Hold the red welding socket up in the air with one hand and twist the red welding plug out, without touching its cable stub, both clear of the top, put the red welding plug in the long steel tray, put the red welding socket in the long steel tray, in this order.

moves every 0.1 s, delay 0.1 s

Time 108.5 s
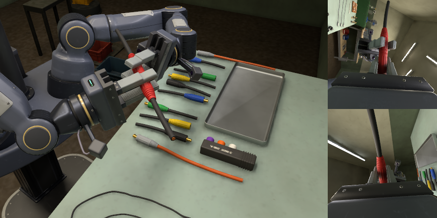C541 R494575365587483545510598517021e393526350 L479573368447480417531405503021e506603492

hold
hold
L498499499
R499499499500500501500
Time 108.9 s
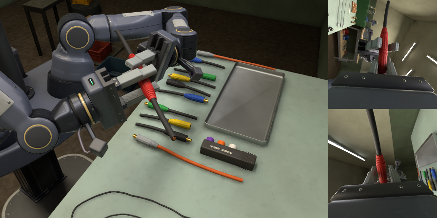C541 R494575366587483546510598517036e393525350 L479573367447479417531405504021e506604492

R500500498499502503500
R502501497498506506500
R504502496497509510500
R505503494495511513500
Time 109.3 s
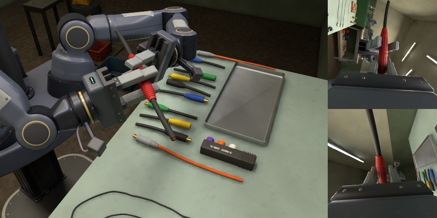C541 R495576364591490541504599515036e388524352 L479573367447480417531405504021e506604491

R506503493494512514500
R507504493493513513500
R509505493493513513500
R509506493492512513500
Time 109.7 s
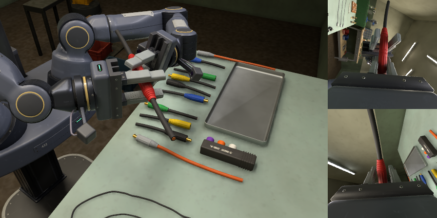C541 R498578362596511524487599506036e382521356 L479573367447480417531405504021e506604491

R509506492491512513500
R508507493491512512500
R506507495493509510500
R505505496494507508500
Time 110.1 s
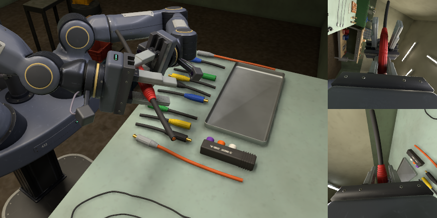C541 R503581359595530505470595498036e382519362 L479573367447480417531405504021e506604491

R502503497
hold
hold
hold
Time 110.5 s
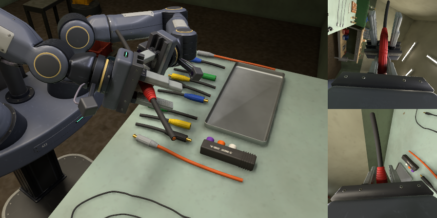C541 R504582358594535500465593496036e383519364 L479573367447480417531405504021e506604491

R501500501
R503500501500500500464
R502500501
hold
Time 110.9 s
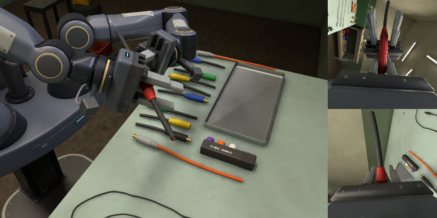C541 R505582358593535500465593496036e384519365 L479573367448480417531405504021e506604492

L497499500500500500500
hold
L498499500
hold
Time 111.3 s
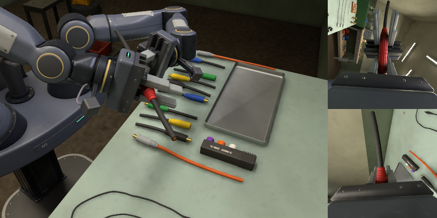C541 R505582358594535500465593496021e384519365 L479573367448480417531405504021e506604492

hold
hold
hold
L498499500500500500535
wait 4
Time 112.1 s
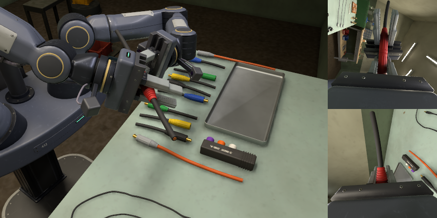C541 R505582358594535500465593496021e384519365 L479573367448480417531405504036e506604492

hold
hold
hold
L500500502
L503501506
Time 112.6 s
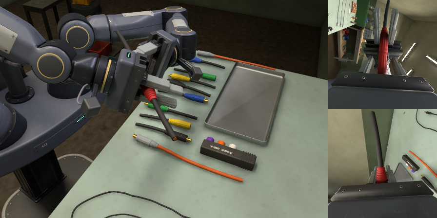C541 R505582358594535500465593496021e384519365 L479573367448480417531405504056e506604492

R499499502500499500500 L506502512499501498500
R499498503499497500500 L510503518497502494500
R500498504499494500500 L511503520496503490500
R501497507499491499500 L512502518495504486500
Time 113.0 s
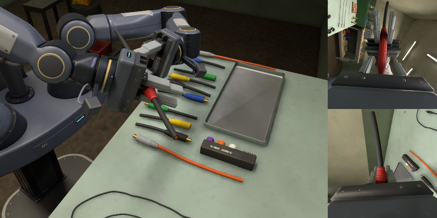C541 R505582359594535502465593494021e384520362 L483575373445480419526404506056e504605497

R501496507499489499500 L509501513494505484500
R500496508499488499500 L504499506494505483500
R499497508499488499500 L499497500495505482500e506493488
R499497509499488498500 L497495499497505482500
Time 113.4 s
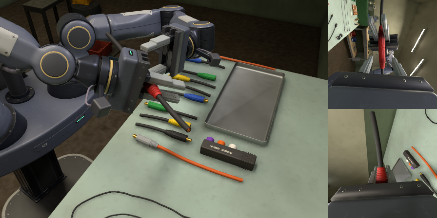C541 R506581362593534516468594487021e383522352 L486575378436488424504401513056e505603494

R500497510499488499500 L498496500497505482500
R499497509499489499500 L498496500498505482500
R499497509498489499500 L498496499499505482500
R498497509498489499500 L496495498499504481500
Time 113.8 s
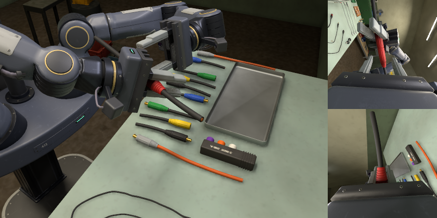C541 R506580366589532531473594480021e385524349 L486573378430504429478404517056e507595490

R498498508499489499500 L494496497500504482500
R498498508499488499500 L494496497501504482500
R498498507499489499500 L495497497501504483500
R497498506499492499500 L495498498501503487500
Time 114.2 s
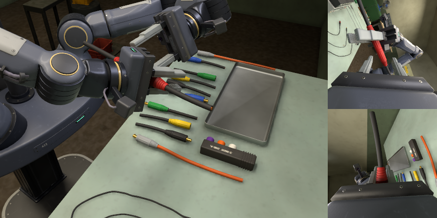C541 R506579369583532545478594474021e388525348 L485572376429523433455413518056e507585486

R497498504499495500500 L496499499501502492500e500492494
Le501499496
R499499500500500500500
hold
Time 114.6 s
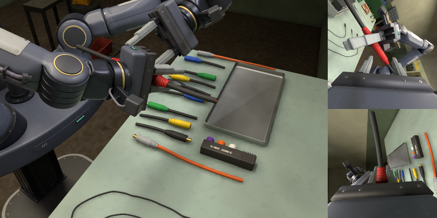C541 R506579370581532550480594471021e388525348 L484572376430531436447417519056e507583484

hold
L494501497500500500497
L489503493500501500500
L485505490499502500500
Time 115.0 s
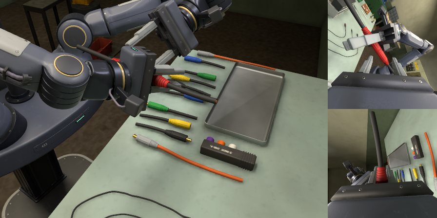C541 R506579370581532549480594472021e388525348 L483572375430530436447417519056e507583483

L483506488498502500500
L483506489499502500497
L487505491499501499500
L492502496
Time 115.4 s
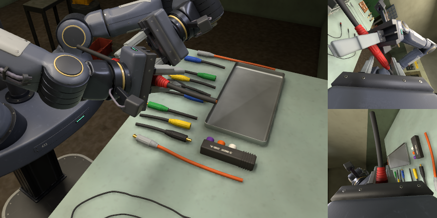C541 R506579370581532549480594472021e388525348 L477575370428530437448418521050e508584480

L497500499
R499499501
L499499500500500500497
hold
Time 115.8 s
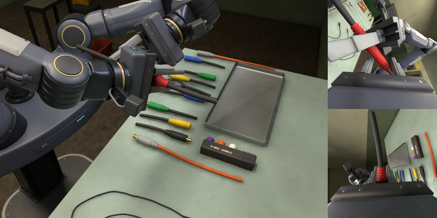C541 R506579370581532549480594472021e388525348 L476575370428530437447418522047e508584480

L499499500500500500497
hold
L499500501500500500497
hold
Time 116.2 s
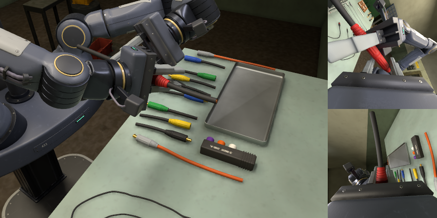C541 R506579370581532549480594472021e388525348 L476575369428530437447418522041e508584480

L498499500500500500497
L498499500
L499499500500500500497
hold
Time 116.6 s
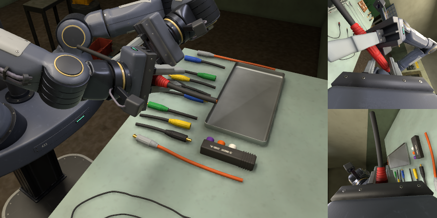C541 R506579370581532549481594472021e388525348 L476575370428529437447418522038e508584480

hold
L499500500500500500497
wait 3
R499499501 L498499499
R500500502 L497499498500500499497
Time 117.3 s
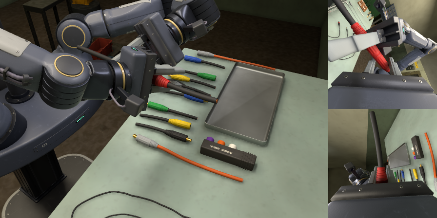C541 R506579370581531550481594471021e389525348 L476575370428529437448417522038e508584480

R500500503 L497499498
hold
hold
L497498498499501499490
L497498498499501499490
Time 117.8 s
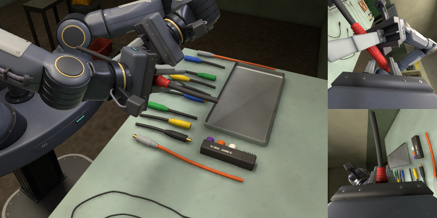C541 R506579370581531550481594471021e389525348 L476575369428530437448417521037e508584479

R500502504 L496497498499501499490
R500504505500501502500 L496495497
R501506505 L496493496499501498500
R501508506500502502500 L495492495499501497500
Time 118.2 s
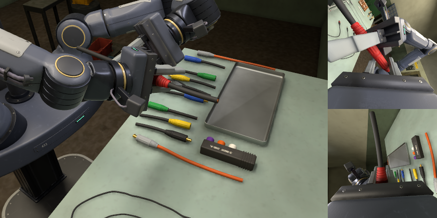C541 R506579370580532550481594471021e389525348 L476575369428530438448417520036e508583479

R501509507500502502500 L495490495
R502510508499502502500 L494488494497501496500
R502512509 L495487494
R503513510 L494486494496501495500
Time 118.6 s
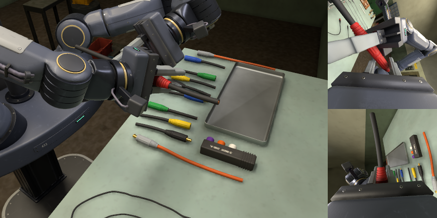C541 R506580370579536550477593470021e389525349 L475575369428533439448416516037e507581478

R503512510499503499500 L495485494
hold
L495485494
hold
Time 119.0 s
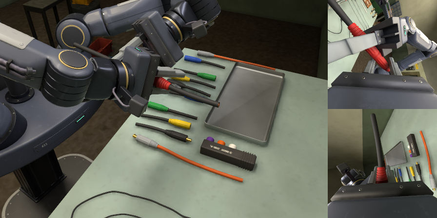C541 R506581370578538550474592470021e390525349 L475575369428534440448416514038e507580478

L495485494493501497500
R504510511500502495500 L495484493
R505510512 L495483492492501498500
R505511513501502494500 L494481491492501499500
R505512515502503494500 L493481492492502500500
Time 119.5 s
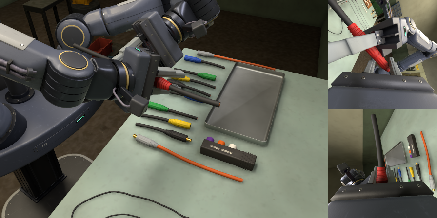C541 R506580370578537550476592469021e390525349 L475575368429534438447416514038e507580478

R504513515502503495500 L492481492491503500500e503506489
R504514516503503496500 L492481492490503500500e504509488
R503514516503503496500 L492482492490503499500e504509488
R498500500499500501500 L498500500501500499500e499496500
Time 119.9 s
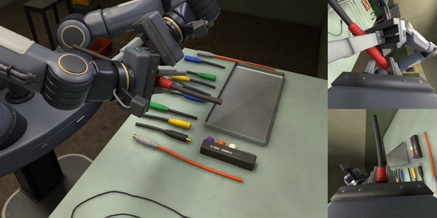C541 R507579370579533552480594471021e390525348 L476575368429532437448416516038e508582478

hold
hold
L498498498499501498490
L498497499499500499490
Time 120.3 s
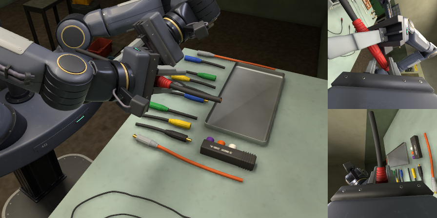C541 R507579369579534552480593470021e390525348 L476575368429533438449415513034e507580478

L498497499498500498490
L498497499498500498500
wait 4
L498498499498500498512
hold
hold
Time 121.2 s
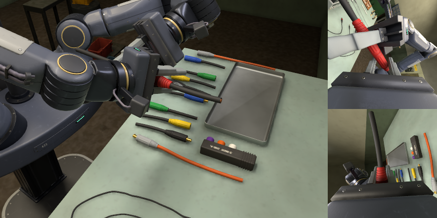C541 R507579369579534551480593469021e390525348 L476575369429533438449415514034e507581479

hold
hold
hold
L498498499
hold
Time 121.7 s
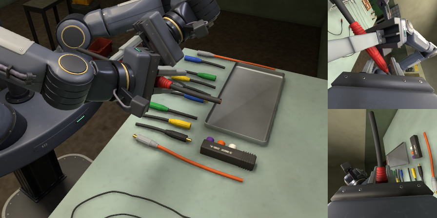C541 R507579370579534551479593470021e390525348 L476575368429533437448416514046e507580479

hold
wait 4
L498499498497500499500
L498498497494500498500
L499498497495500498500
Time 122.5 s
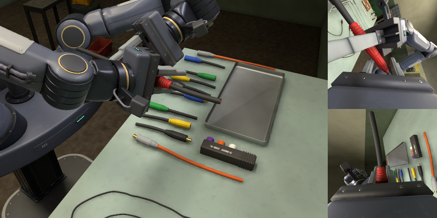C541 R507579370579534551479593470021e390525348 L475575368430532436447417517046e507582479

hold
hold
hold
L499499501500500501500
L499500502501500502500
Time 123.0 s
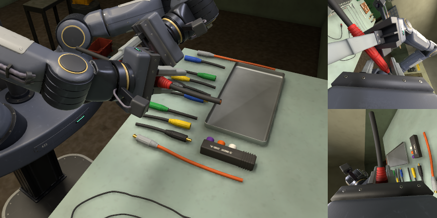C541 R507579370578535551479593470021e390525348 L476575367430531435446418519046e508582479

L499500502
hold
hold
L499500501500500500497
hold
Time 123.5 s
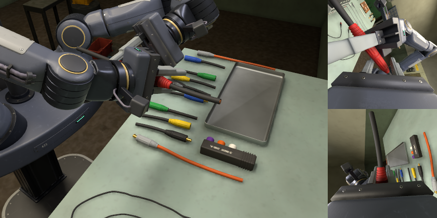C541 R507579370579534551479593470021e390525348 L476575368430530436448417518046e508582479

hold
L499499500
L499499500500500500497
hold
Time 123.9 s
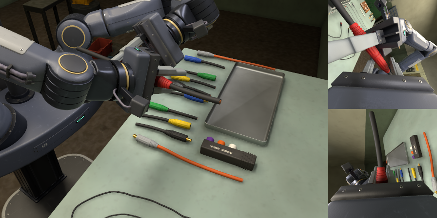C541 R507579370579534551479593470021e390525348 L476575368430530436448417518041e508582479

L498499500499500500497
hold
L498498500500501500497
hold
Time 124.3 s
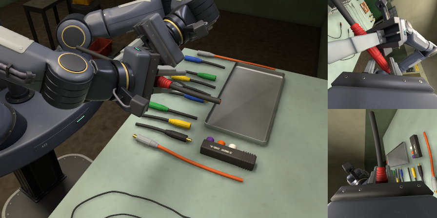C541 R506579370579535551478593470021e390525348 L476575368429530436448417519038e508583479

L498499500500500500497
hold
hold
hold
R501502502 L497497499500500499497
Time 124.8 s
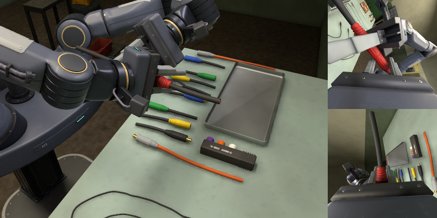C541 R506579370579535551479593470021e390525348 L476575368429530436448416518038e508583479

R501503503 L496495498
R501503503
L496495498
hold
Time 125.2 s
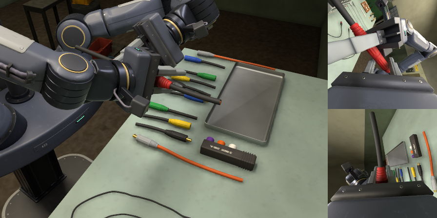C541 R506580370578535552478593470021e390525348 L476575368430531436448416517038e507582479

hold
L496495498498501499490
R502503504499501499500 L496495498499501499500
R502504504498501499500 L496494497501501499500
R502506505497501499500 L496493496502500499500
R502507506497501500500 L495492495502499499500
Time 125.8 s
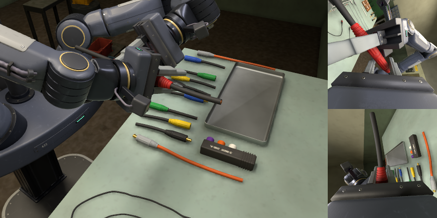C541 R506580370577537551477592468021e390525349 L476575367430533437449415513037e507580478

R502509507497501500500 L495490495503499499500
R502510508496502499500 L495489495503499499500
R503511508496502499500 L495488494502499499500
R504511509496502498500 L496486494501499499500
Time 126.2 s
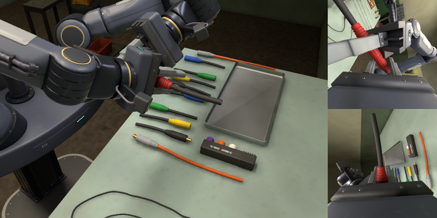C541 R506581370575542551474590464021e391525350 L476575367431538439450414504036e506576477

R504512509496502497500 L496485493501499499500
hold
hold
L496484495495501498490
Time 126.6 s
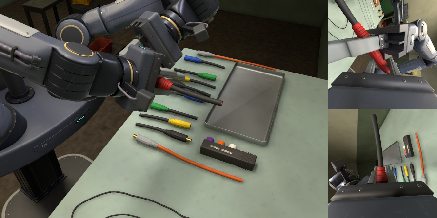C541 R506582370573546550472587460021e391524351 L476576367431540440450414499036e505574477

hold
hold
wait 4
R505508511501503493500 L496484495493501499500
R505507511502503492500 L496484495491502499500
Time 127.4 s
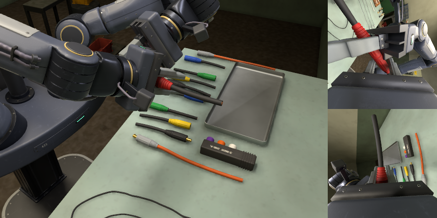C541 R506582370574546550473587460021e391524351 L476576367431540439450414500036e506574477

R505507512504502492500 L495484495489503498500
R505507512505502492500 L495484495489503498500
R505507512505502492500 L495484494488503498500
R505506512505502492500 L495483494488504498500
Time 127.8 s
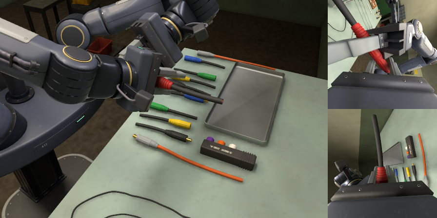C541 R506581370576541551477590462021e391525350 L476576367431536437449414506036e506577478

R505506512505502492500 L494483495488504498500
R505507513505502492500 L494484494488504498500
R505508513505502493500 L494484494488504498500
R505508513505502493500 L494484494488504498500
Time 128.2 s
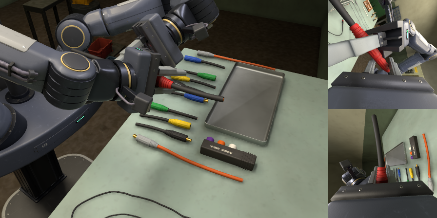C541 R507580370577535553481592466021e391526348 L476575367430531436449415514037e507580478

R505508513504502493500 L493484494488504497500e505514490
R504508513504502493500 L493484494488503497500e505514489
R504508513505502494500 L493483494487504498500e504511490
R504509513505502494500 L492484494488504498500e503509491
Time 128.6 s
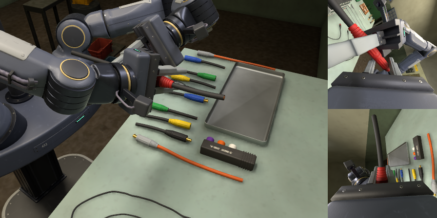C541 R507579370578530554486594469021e391526346 L476575367429526434449417522038e508585479

R504509513 L492484493490503497500
R504510513
hold
hold
R504511513503503496500 L492484494491504498500
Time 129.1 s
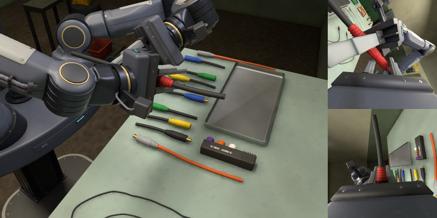C541 R507578370578528555487594470021e391527346 L476575367430525433448418523038e508586479

R504510514504502495500 L492484494489504498500
R504510514504502495500 L491484493489504497500
R504510514505502495500 L491484493489504497500
R503510514505502494500 L491484493489504497500
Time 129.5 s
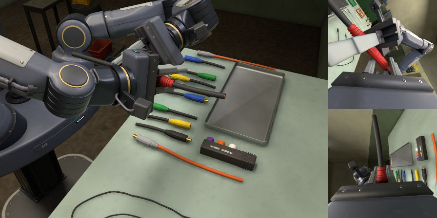C541 R507577370580526555489595472021e391527345 L476575367429522433448419527038e509588479

R499500500499500501500 L499500500501500500500
hold
hold
R499501502 L498498498498500498490
